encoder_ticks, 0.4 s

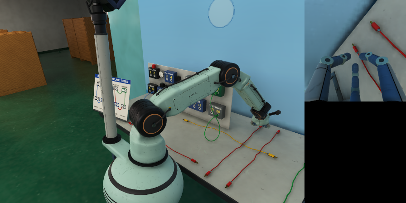R joints 18 63 71 88 23 68, 751 -142 64, 68 19 -71, -68 -20 -71, 25, tips 0 -21 146, 18 10 146, -18 10 147. Torso joints 318. Base. Camera -413 -542 738, 57 71 -41, 76 -65 -7
2248,2767,2860,3046,2315,2825,25,0,-21,146,18,10,146,-18,10,147,318,0,0,2048

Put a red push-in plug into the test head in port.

2212,2860,2726,2977,2261,2962,25,0,-21,146,18,10,146,-17,11,147,318,0,0,2048
